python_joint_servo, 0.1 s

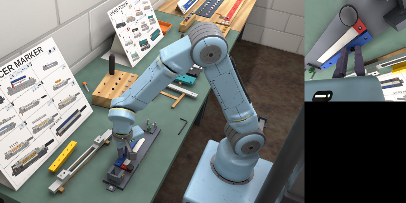R joints -33 25 -3 120 -8 41 46, 426 216 899, 0 0 -100, 48 88 0, 17. Torso joints 473. Base. Camera 85 862 1717, 28 -73 -62, -90 -42 9
arm.servo_j([-0.579, 0.444, -0.057, 2.090, -0.140, 0.709, 0.808])
arm.gripper.move(0.017)
torso.move(0.473)
base.move(0.000, 0.000, 0.000)

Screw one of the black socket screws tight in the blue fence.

arm.servo_j([-0.469, 0.440, 0.088, 2.100, -0.246, 0.702, 0.425])
